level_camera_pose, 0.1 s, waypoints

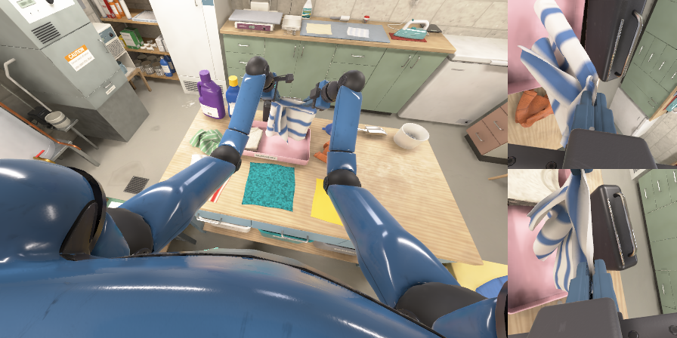R 233 476 637, -32 75 58, 18 -56 81, 7. L 101 479 677, 40 79 46, 18 -56 81, 4. Base. Camera 798, 0 85 53, 100 0 0
R558619409468575558518444581007 L525620419540579546518444581004 B500500500

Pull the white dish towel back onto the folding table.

R557615406469573561517441579006 L525615416539581543518448583000
